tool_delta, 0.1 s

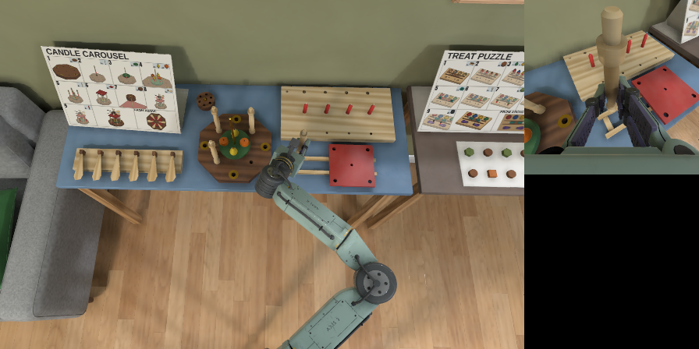R 124 1082 484, 42 57 70, 86 0 -52, 16. Base. Camera 1236, 0 94 33, 100 0 0

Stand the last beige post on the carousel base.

R472448474500500500492 B500500500
